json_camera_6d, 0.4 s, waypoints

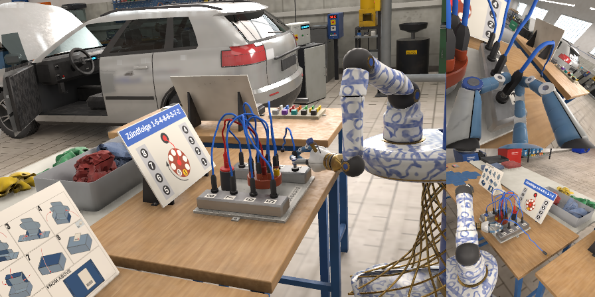R 271 25 1734, -57 -11 81, 81 -26 53, 8, tips 0 -26 144, 4 1 146, -5 1 146. Base. Camera 1496, -9 -95 -30
{"arm": {"position": [0.271, 0.025, 1.734], "rotation": [-0.153, -0.958, -0.241, 0.807, -0.262, 0.529], "gripper": 0.008, "thumb": [0.000, -0.026, 0.144], "index": [0.004, 0.001, 0.146], "middle": [-0.005, 0.001, 0.146]}, "base": [0.000, 0.000, 0.000]}

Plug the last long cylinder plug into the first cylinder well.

{"arm": {"position": [0.273, 0.035, 1.735], "rotation": [-0.158, -0.958, -0.240, 0.805, -0.266, 0.530], "gripper": 0.028, "thumb": [0.000, -0.005, 0.134], "index": [-0.027, -0.015, 0.118], "middle": [0.026, -0.015, 0.118]}, "base": [0.000, 0.000, 0.000]}
